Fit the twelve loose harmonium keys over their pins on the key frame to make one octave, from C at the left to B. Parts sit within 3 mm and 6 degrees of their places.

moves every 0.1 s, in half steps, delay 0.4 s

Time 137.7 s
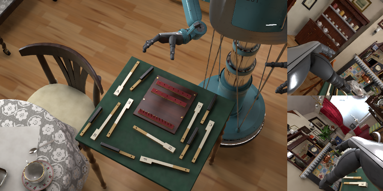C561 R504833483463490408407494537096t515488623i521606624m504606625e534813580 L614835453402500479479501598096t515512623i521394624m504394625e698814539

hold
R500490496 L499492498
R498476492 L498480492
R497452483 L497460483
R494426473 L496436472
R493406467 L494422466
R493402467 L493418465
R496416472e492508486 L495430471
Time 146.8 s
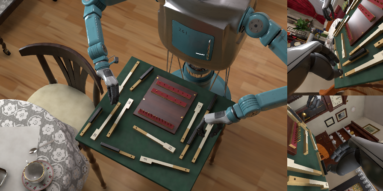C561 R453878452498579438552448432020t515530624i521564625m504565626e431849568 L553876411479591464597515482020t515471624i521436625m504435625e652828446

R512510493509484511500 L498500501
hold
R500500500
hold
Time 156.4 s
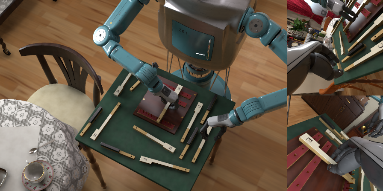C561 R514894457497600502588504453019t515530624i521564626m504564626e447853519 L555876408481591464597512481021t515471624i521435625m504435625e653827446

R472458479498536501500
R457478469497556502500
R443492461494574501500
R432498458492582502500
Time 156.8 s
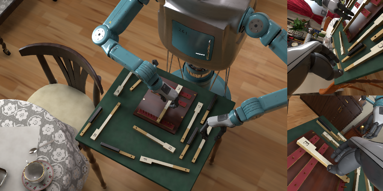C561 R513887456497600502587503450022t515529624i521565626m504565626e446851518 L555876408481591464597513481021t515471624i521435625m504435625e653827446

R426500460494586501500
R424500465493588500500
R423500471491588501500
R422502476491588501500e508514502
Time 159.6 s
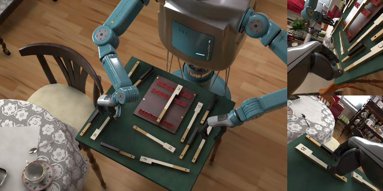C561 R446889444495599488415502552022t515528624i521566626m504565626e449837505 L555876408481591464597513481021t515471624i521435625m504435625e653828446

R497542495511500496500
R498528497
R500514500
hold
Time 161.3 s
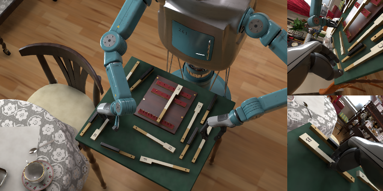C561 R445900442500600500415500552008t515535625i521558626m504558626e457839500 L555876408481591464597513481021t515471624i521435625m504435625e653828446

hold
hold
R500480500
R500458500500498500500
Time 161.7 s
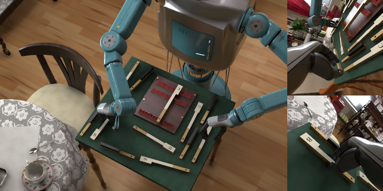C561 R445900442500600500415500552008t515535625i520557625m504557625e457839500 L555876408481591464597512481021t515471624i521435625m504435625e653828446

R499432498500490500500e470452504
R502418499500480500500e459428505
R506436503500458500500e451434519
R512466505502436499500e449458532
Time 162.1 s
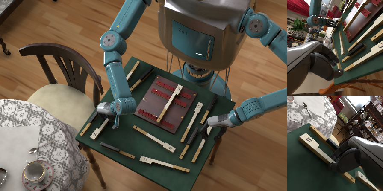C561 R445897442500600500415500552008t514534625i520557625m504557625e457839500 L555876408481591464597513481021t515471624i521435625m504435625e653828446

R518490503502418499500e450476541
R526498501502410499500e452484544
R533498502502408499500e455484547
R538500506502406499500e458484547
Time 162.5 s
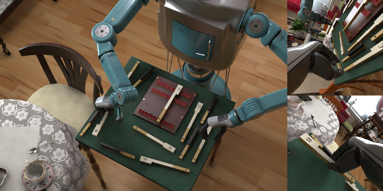C561 R446884443499600500405499532008t514534625i520557625m504557625e449828502 L555876408481591464597513481021t515471624i521435625m504435625e653828446

R543500507502406499500e461484548
R549500509502408499500e463488549
R554500513502408499500e469490546
R558498517501406497500e471488546
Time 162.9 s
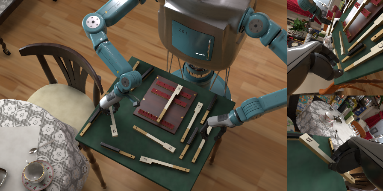C561 R452883443499600501405500468008t514534625i520557625m504557625e439823511 L555876408481591464597513481021t515471624i521435625m504435625e653828446

R560500523502406496500e476488542
R562500527502406496500e480486537
R563500533502406496500e485484530
R564498539502408496500e488480523
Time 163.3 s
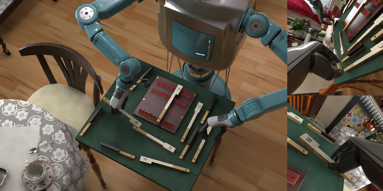C561 R463883445498600502447500415008t514534625i520557625m504557625e432820520 L555876408481591464597513481021t515471624i521435625m504435625e653828446

R562500547502408496500e494478513
R559500551502408496500
R554500554502410496500
R550502554502414496500
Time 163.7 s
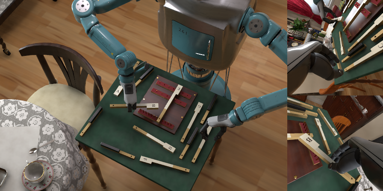C561 R476883452498600502512503401008t514534625i520557625m504557625e427817528 L555876408481591464597513481021t515471624i521435625m504435625e653827446

R539508544502432496500
R527514531502452496500
R512514516503474498500
R504510507
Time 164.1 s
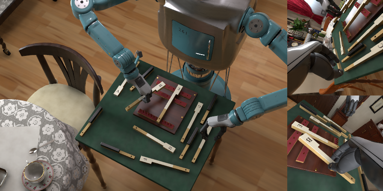C561 R488883463498600502570503429008t514534625i520557625m504557625e427813530 L555876408481591464597513481021t515471624i521435625m504435625e653827446

hold
hold
hold
R500502500
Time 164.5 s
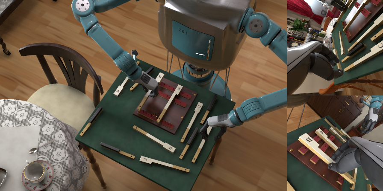C561 R493886468499600503588502453008t514534625i520557625m504557625e427816528 L555876408481591464597512481021t515471624i521435625m504435625e653828446

R502502499499500503500
R502504499499502503500
R502506499499502503500
R503510501499502503500
R501510502499500503500
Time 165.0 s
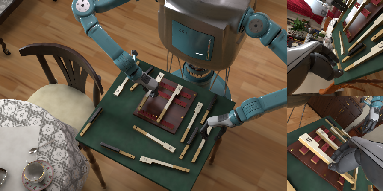C561 R493886469499600503588503453008t514534625i520557625m504557625e427817528 L555876408481591464597513481021t515471624i521435625m504435625e653827446

R500508500
R500508500
R500510500
R500512500
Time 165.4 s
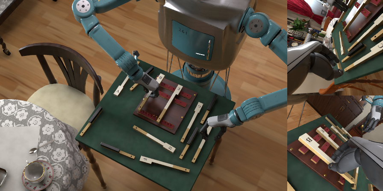C561 R494888468496600503588504452008t514534625i520557625m504557625e428817527 L555876408481591464597512481021t515471624i521435625m504435625e653827446

R500512500
R500510500
R499510498502500499500
R500510500
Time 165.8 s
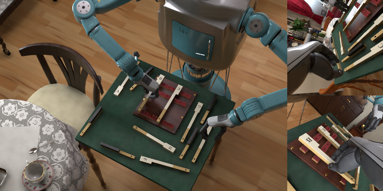C561 R493890468496600502588505452008t514534625i520557625m504557625e428817527 L555876408481591464597512481021t515471624i521435625m504435625e653827446

R500512500e501500497
R500512500
R500508500
R500504500
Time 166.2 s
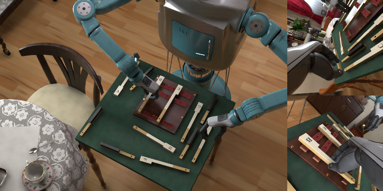C561 R493892468496600503588505452008t514534625i520557625m504557625e428819527 L555876408481591464597512481021t515471624i521435625m504435625e653827446

hold
hold
Rt501491500i500509500m500508500
Rt502486499i499509500m500510499
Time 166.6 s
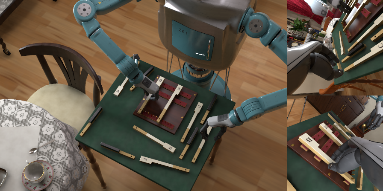C561 R493894468496600503588505452008t514534625i520557625m504557625e428819526 L555876408481591464597513481021t515471624i521435625m504435625e653828446

Rt502483499i499509500m500510499
Rt501495500i500503500m500504500
Rt499505500i501498500m500498501
Rt499509500m500496501
Rt499507501
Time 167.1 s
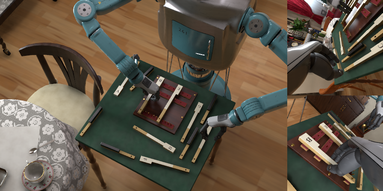C561 R493894468496600503588505452024t516525624i520564625m504564624e428819526 L555876408481591464597512481021t515471624i521435625m504435625e653828446

Rt500504500i501498500
hold
hold
R500486500t500499500i500503500m500503500
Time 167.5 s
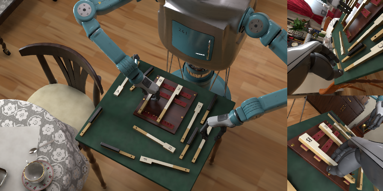C561 R493894468496600503588505452022t515527624i520563625m504563625e429819526 L555876408481591464597512481021t515471624i521435625m504435625e653828446

R500472500500502500500
R500454493497508499500
R503448482496516500500t500499500
R505458456488536500500
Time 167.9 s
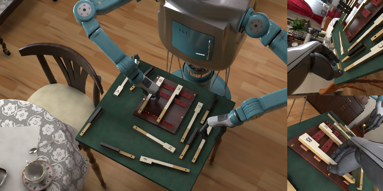C561 R493894468496600503588505452018t515530624i521562625m504563625e429819526 L555876408481591464597512481021t515471624i521435625m504435625e653828446

R507478436483556498500
R507494424478570494500
R507500420473574490500
R505500416471580486500
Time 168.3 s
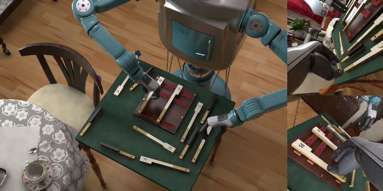C561 R494885465496600501583503445022t515528624i521565625m504565625e428815527 L555876408481591464597513481021t515471624i521435625m504435625e653828446

R502500416469586483500
R500502417469588479500
R499506422469588474500e561594465
R499516431471584470500e570586465
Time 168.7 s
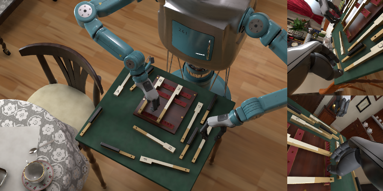C561 R495883449498599487547489412022t515528624i521565625m504565625e430820524 L555876408481591464597512481021t515471624i521435625m504435625e653828446

R500526440473576469500e577582469
R500530456479560475500e569566479
R500526472486540483500e550544487
R502516487491522492500e528524493
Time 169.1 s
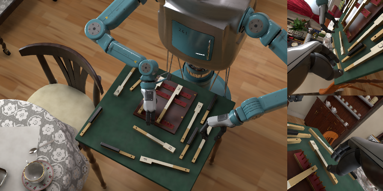C561 R495883432500595467485468407022t515528624i521565625m504565625e439840517 L555876408481591464597512481021t515471624i521435625m504435625e653828446

R500508496
hold
hold
hold
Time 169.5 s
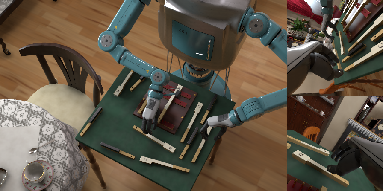C561 R495888423500589455446462424022t515528624i521565625m504565625e452852512 L555876408481591464597512481021t515471624i521435625m504435625e653827446

hold
R500512493523500500500
R502524483548500500500
R502536476563500501500
R502544476564500500500
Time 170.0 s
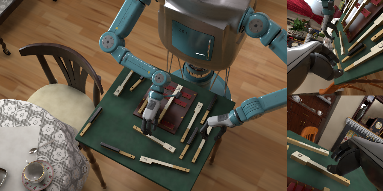C561 R495889423499589454445461426022t515528624i521565625m504565625e453854512 L555876408481591464597513481021t515471624i521435625m504435625e653827446

R501538486544500500500
R501524495518498499500
R500514500
R500504500500500500500
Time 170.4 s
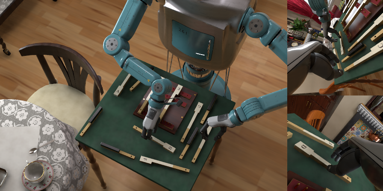C561 R495895420499599487445488417022t515528624i521565625m504565625e459850505 L555876408481591464597512481021t515471624i521435625m504435625e653827446

hold
R500500500
hold
Rt500509500i500491500m500493500
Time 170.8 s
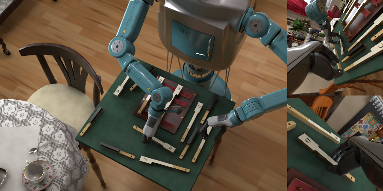C561 R495900420500600501445501416022t515528624i521565625m504565625e465848500 L555876408481591464597512481021t515471624i521435625m504435625e653827446

hold
Rt500507500i500493500
Rt500504500i500497500
Rt500506499i500495499m500498500
Rt500508498i500493499m500497500
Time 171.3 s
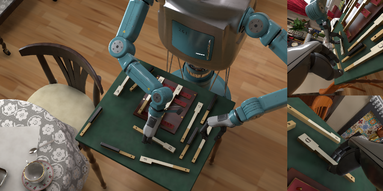C561 R495900420500600501445500416020t515530624i521564625m504564625e465848500 L555876408481591464597513481021t515471624i521435625m504435625e653827446

Rt500510497i500492498m500496500
Rt500512496i499490497m500495499
Rt500514496i499490496
Rt500515495i498490496m500495498
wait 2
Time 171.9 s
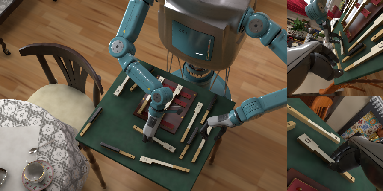C561 R495900420500600500445500416009t515535625i522558626m504559626e465848500 L555876408481591464597512481021t515471624i521435625m504435625e653827446

R500482500
R500458500e487478494
R504430502500492500500e477464492
R509418508500482500500
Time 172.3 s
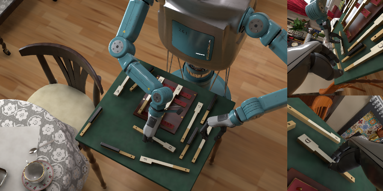C561 R495900420500600501445500416008t514535625i520558626m504558626e465848500 L555876408481591464597513481021t515471624i521435625m504435625e653827446

R520434519500462500500
R530466529502442499500
R539488540502426499500
R545496546501420497500e455492530
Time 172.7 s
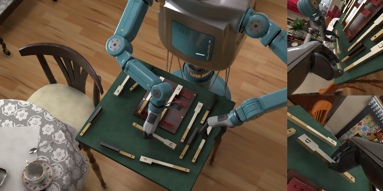C561 R496890420500600500448500414008t514535625i520558626m504558626e463844499 L555876408481591464597513481021t515471624i521435625m504435625e653828446

R547500554501418497500
R547500558502416499500
R546502564502416499500
R545500566501416497500
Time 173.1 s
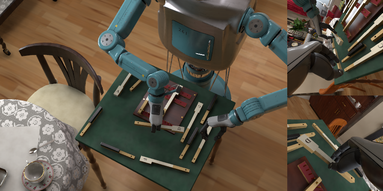C561 R503883427500600501490501401008t514535625i520558626m504558626e455841502 L555876408481591464597513481021t515471624i521435625m504435625e653828446

R540502569501418497500
R534504568501424497500
R528508556501438497500
R519514540502456499500
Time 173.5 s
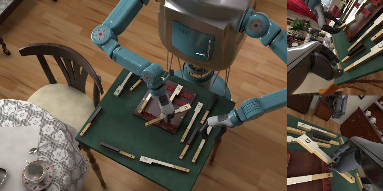C561 R512883439499600501547501412008t514535625i520558626m504558626e447839508 L555876408481591464597513481021t515471624i521435625m504435625e653827446

R510514522502478499500
R504512507502492499500
hold
hold
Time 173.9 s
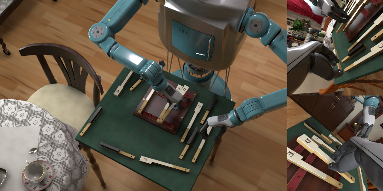C561 R519884452500600500584500445008t514535625i520558626m504558626e444838510 L555876408481591464597513481021t515471624i521435625m504435625e653827446

hold
hold
R500502500
R500502500499500503500
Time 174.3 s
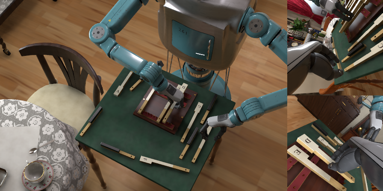C561 R520886453501600501587500451008t514535625i520558626m504558626e444839511 L555876408481591464597512481021t515471624i521435625m504435625e653827446

R501506502498502504500
R501506502
R501508502498500501500e497496499
R500508500498500501500
R500508500497500502500
R501510502
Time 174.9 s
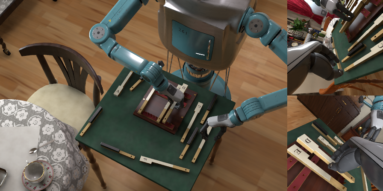C561 R520887454499600500587501450008t514535625i520558626m504558626e445840511 L555876408481591464597513481021t515471624i521435625m504435625e653827446

R501512502497500502500
R500512500497500502500
R500510500497500502500
R499510503497500502500
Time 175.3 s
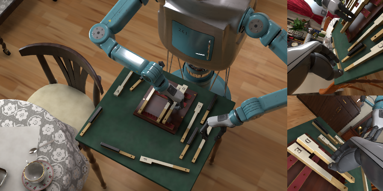C561 R520889454498600498587501450008t514535625i520558626m504558626e444839511 L555876408481591464597513481021t515471624i521435625m504435625e653828446

hold
hold
hold
Rt501491500i500505500m500505500
